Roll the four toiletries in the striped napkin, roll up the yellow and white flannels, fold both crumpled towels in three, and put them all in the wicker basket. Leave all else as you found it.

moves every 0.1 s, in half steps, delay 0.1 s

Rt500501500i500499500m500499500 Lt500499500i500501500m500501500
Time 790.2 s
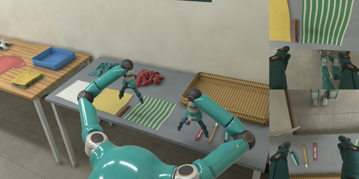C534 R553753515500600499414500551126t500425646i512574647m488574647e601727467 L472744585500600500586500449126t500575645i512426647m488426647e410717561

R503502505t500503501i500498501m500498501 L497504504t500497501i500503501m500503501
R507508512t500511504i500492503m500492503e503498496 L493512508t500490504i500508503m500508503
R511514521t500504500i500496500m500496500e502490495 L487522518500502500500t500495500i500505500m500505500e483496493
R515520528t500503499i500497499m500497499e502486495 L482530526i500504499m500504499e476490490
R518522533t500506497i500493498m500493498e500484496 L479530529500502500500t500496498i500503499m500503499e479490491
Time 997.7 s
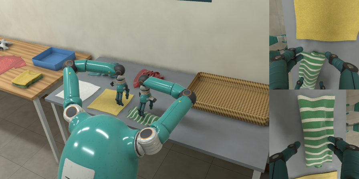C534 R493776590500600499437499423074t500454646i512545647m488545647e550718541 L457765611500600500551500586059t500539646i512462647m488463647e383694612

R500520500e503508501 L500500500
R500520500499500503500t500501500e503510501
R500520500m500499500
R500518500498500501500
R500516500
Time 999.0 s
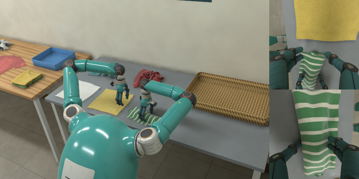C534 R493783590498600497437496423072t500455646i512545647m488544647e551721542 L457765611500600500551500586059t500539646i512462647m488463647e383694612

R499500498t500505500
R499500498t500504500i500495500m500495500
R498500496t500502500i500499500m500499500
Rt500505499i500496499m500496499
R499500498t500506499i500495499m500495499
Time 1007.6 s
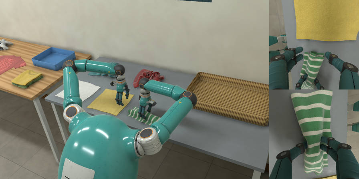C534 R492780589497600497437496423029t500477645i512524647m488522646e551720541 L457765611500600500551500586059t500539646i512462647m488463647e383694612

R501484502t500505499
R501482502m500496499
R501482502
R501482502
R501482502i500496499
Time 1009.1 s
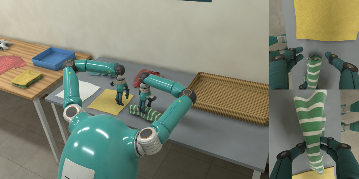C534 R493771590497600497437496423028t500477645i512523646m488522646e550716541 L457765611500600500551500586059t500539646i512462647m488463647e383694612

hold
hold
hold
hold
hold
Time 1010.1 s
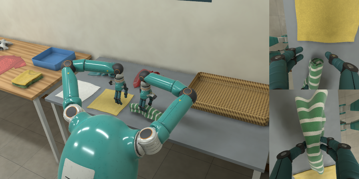C534 R495766590498600498431498427028t500477645i512522646m488522646e551712539 L454762613500600501551500586059t500539646i512462647m488463647e380694611

R518464499503514496500 L473480510497498499500
R521466498501516497500 L473480508
R524472498502518499500 L474482507
R526480497502522499500 L483488502
R523486497499526498500 L489492501
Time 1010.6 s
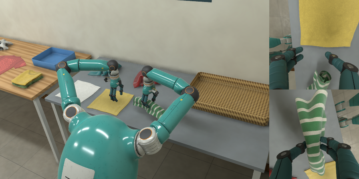C534 R501758589500600501421500439028t500477645i512522646m488522646e553708535 L448757615501600499550500587059t500539646i512462647m488463647e372694610

R522492495500528500500 L493496499
R524494494500528500500 L493496499e493512504
R526494493500528500500 L493496499e493512504
R527496495500528500500 L492496502e493504499
R527496495500528500500 L493496499
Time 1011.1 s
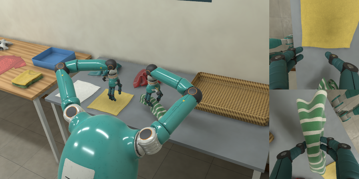C534 R508756588500600500407501462028t500477645i512522646m488522646e556707531 L446756615500600499550500587059t500539646i512462647m488463647e370696610

R527496495500528500500 L493496499
R526496493500528500500 L493496499
R526496493500528500500e510492481 L493496499
R527496495500528500500e510492481 L492496498
R527494495500526500500e512496480 L492496498
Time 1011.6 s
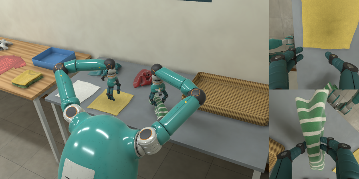C534 R515755586501600501401501488028t500477645i512522646m488522646e559706526 L444755615500600499550500587059t500539646i512462647m488463647e368696609

R526496493500526500500e509496484 L493496499
R526496493500528500500e509498484 L493496499
R525496496500528500500e509498484 L492496498
R527496495500528500500e508496485 L492496498
R526494493500528500500e510498481 L493496499
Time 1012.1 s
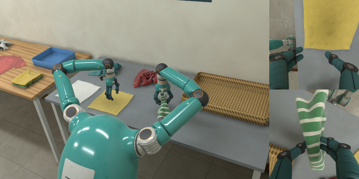C534 R522754585501600500401501513028t500477645i512522646m488522646e562705521 L441754614500600499550500587059t500539646i512462647m488463647e366696608

R526496493500528500500e508496482 L493496499
R527496495500528500500 L492496498
R527494495500528500500 L492496498
R527494495500528500500 L493496499
R525496496500526500500 L493496499
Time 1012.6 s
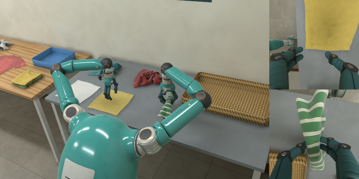C534 R529753583501600500408501539028t500477645i512522646m488522646e564704517 L439753614500600499550500587059t500539646i512462647m488463647e364696608

R520498496500522500500 L493498499
R516498496500516500500 L495498498
R508498498500508500500
hold
hold
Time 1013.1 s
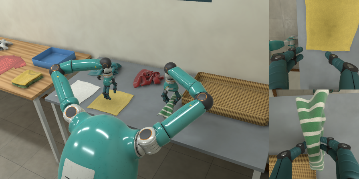C534 R533752582501600500413500550028t500477645i512522646m488522646e565705515 L438752614500600499550500587059t500539646i512462647m488463647e363696607

R500500500500500500500
B501499500
B502498500
R500500500 B503496500
B503495500
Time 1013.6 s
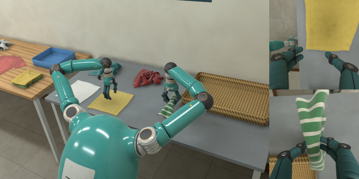C534 R534752582501600500413500550028t500477645i512522646m488522646e566705515 L439752614500600499550500587059t500539646i512462647m488463647e364696608

B504494500
B505493500
B505493500
B505492500
B506492500
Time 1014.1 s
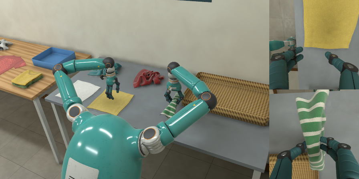C534 R538752583501600500413500550028t500477645i512522646m488522646e571705515 L444752614500600499550500587059t500539646i512462647m488463647e369696608

B506491500
B506491500
B505492500
B505493500
B505494500
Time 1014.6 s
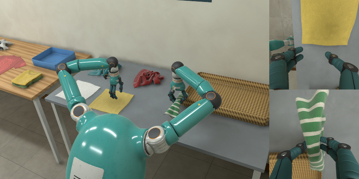C534 R544752583501600500413500550028t500477645i512522646m488522646e576705515 L449752615500600499550500587059t500539646i512462647m488463647e374696608

B504494500
B503495500
B502496500
B502498500
hold
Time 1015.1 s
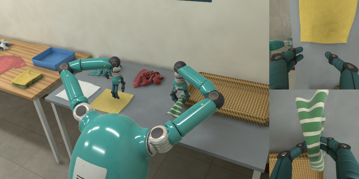C534 R546752583501600500413500550028t500477645i512522646m488522646e579705516 L452752615500600499550500587059t500539646i512462647m488463647e377696608

B501499500
B501498500
B502497500
B503496500
B504494500
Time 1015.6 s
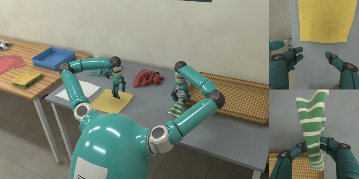C534 R548752583501600500413500550028t500477645i512522646m488522646e580705516 L454752615500600499550500587059t500539646i512462647m488463647e379696609

B505493500
B505492500
B505492500
B506492500
B506492500
